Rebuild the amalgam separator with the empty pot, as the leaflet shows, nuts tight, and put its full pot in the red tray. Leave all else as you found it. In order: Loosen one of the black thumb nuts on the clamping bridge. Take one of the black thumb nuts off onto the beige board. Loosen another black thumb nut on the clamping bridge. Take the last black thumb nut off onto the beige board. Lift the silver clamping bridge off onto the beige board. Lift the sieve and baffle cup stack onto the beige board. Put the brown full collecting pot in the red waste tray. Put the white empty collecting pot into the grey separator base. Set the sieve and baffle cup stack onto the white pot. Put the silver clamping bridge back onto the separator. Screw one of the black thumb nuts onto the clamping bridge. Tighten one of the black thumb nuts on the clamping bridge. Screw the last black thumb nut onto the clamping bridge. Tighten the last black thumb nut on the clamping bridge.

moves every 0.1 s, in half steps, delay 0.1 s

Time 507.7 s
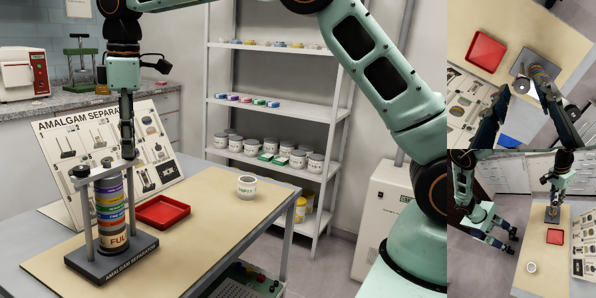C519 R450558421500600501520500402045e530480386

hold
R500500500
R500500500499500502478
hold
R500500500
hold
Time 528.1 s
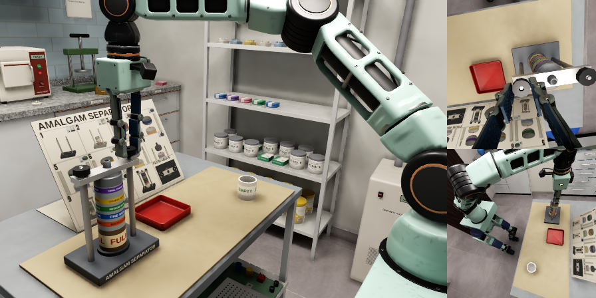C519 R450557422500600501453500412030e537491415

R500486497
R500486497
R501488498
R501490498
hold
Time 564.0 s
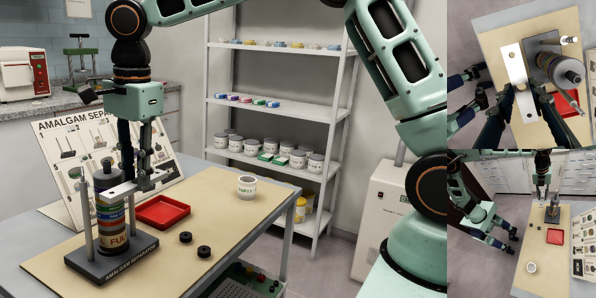C519 R460568397499600501417499556029e544473394

R528620482
R523620485
R519612487
R515600489
R508576494
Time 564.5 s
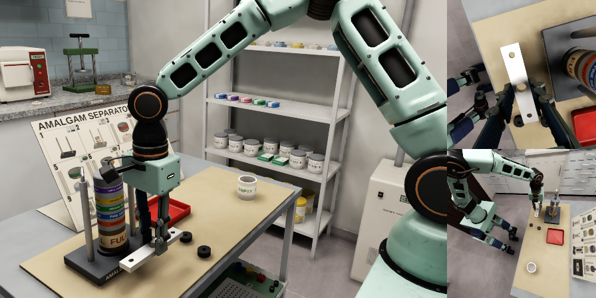C519 R468600392500600500417500556029e538479398

R504552498
R503532500
R501520498499500502518
hold
hold
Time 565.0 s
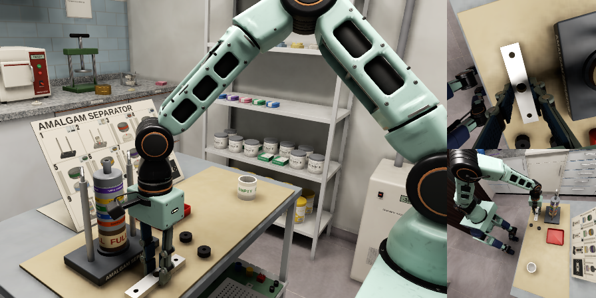C519 R469614391500600500417500556031e532484400

hold
hold
hold
R499480502500502500500
R499462502497506503520
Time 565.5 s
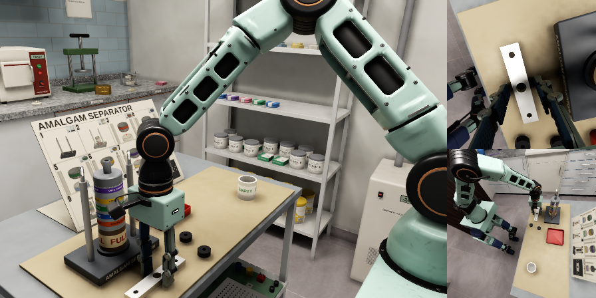C519 R469614391500600500417500556047e532484400

R493450505487520510500
R488446508477534517500
R481448513474548525500
R480450512474556530500
R480452512476560535500
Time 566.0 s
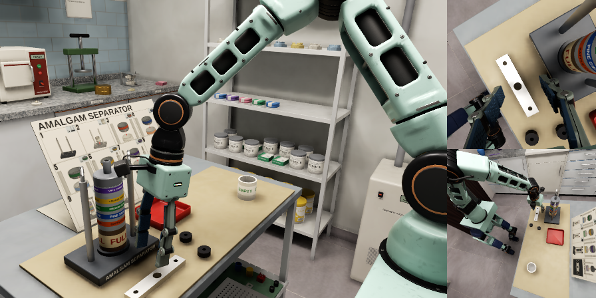C519 R466600393482597487437499578067e544478403

R480454512480562536500
R481456513485564537500
R481458513489566535500
R484462513496564533500
R485466511500562531500
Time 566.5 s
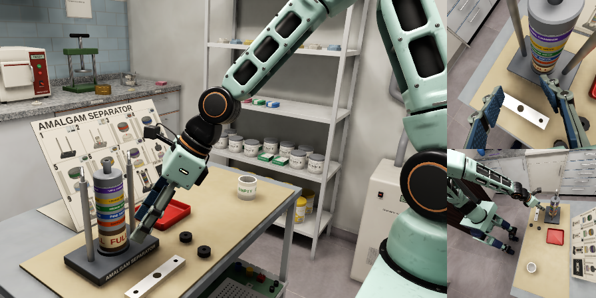C519 R461589396445583496493500600067e559468397

R487468510504556527500e487476407
R488470511505552522500e484486423
R493476515506550518500e481494439
R494480510507546516500e479500453
R496486507508540512500e476506469
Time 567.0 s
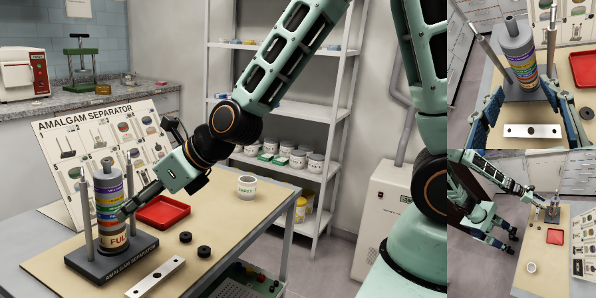C519 R457581399433568530542501591067e557462375

R499492504505528507500
R502496501503514503500
hold
hold
hold
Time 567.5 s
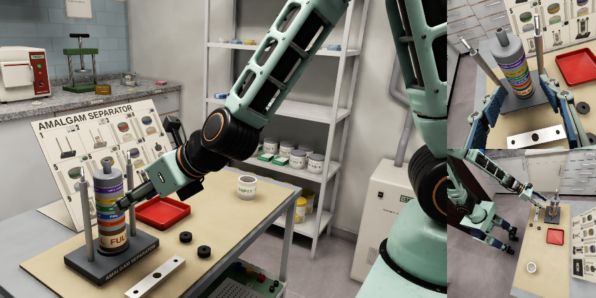C519 R457579399437564543556500583067e553463371

R486512504
R474526509
R463540516500498500500
R458544519
R461542522
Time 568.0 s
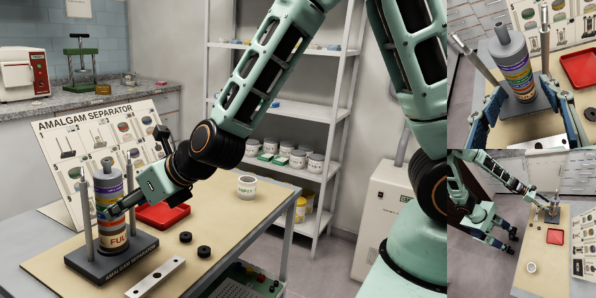C519 R451585402436564543556500583067e546466374

R465538520
R472530518
R477522515
R487512510
hold
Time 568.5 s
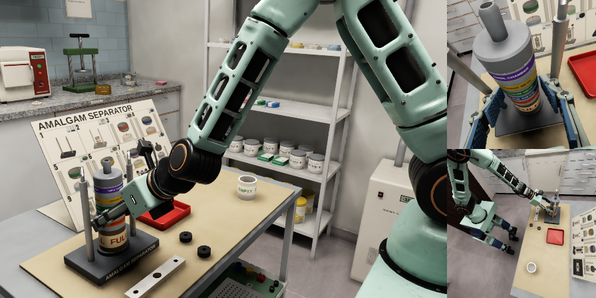C519 R443594407436564543556500583068e535474379

hold
R501498498500500500483
hold
hold
hold
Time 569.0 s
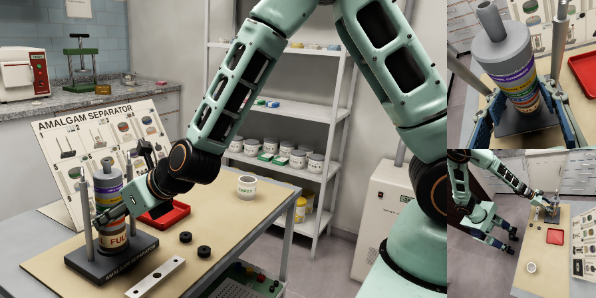C519 R443594407436564543556500583057e534475380

hold
hold
R500502500500500500492
hold
hold
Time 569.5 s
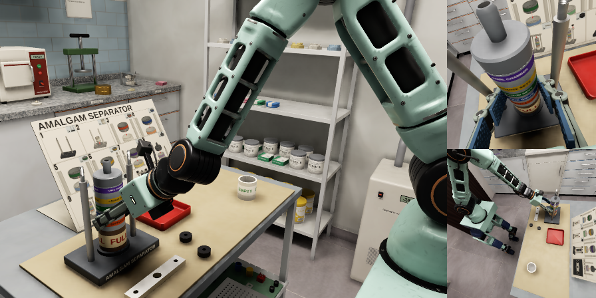C519 R443594407436564543556500583057e534475380

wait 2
R500490500
R501478498
R508472494
R520476486
R536480476
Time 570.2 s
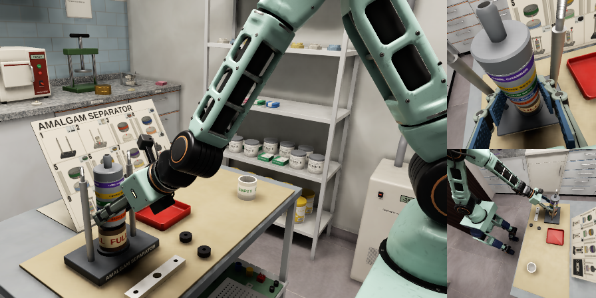C519 R445590406436564543556500583057e537472378

R549484470
R552490476500500500500
R549496489500502500500
R546502513500506500500
R546510536500508500500
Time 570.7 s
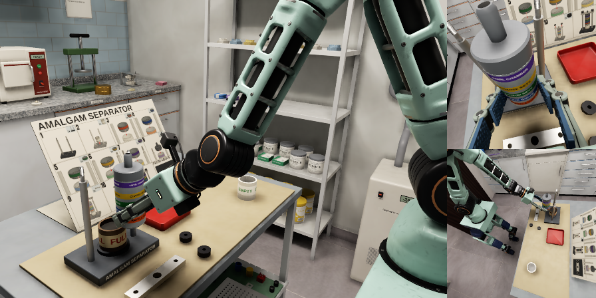C519 R457587401437564543556500583057e545467374

R543514558500510500500
R543518570500512500500
R539520578500512500500
R534518581500512500500
R531518584500514500500e498512543
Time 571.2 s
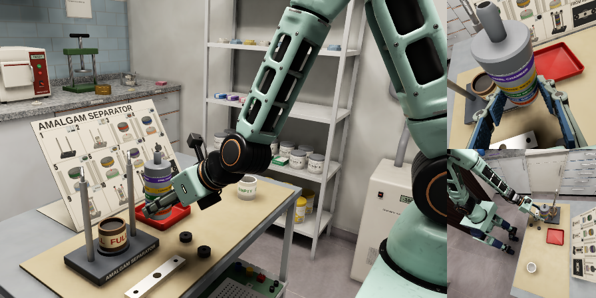C519 R468592418441564549564500577057e547467379

R527518583500512500500
R523518585500512500500
R521516586500512500500
R521516583500512500500
R520516585503512500500
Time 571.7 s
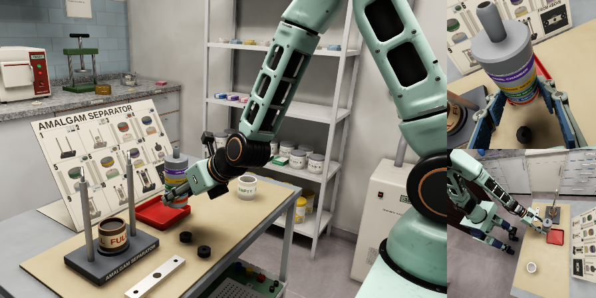C519 R475597441447565555573501569057e546471391

R518518584503512500500
R520518585500512500500
R519516582500512500500
R520516585500512500500
R518516584502512501500
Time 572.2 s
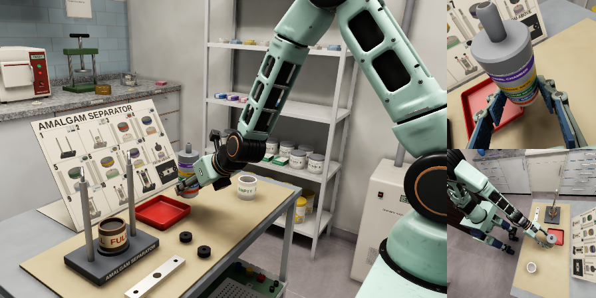C519 R480602464454565561580500560057e544477401

R518516578502512501500
R515522563500510500500
R512526547500508500500
R506528526
R502526510
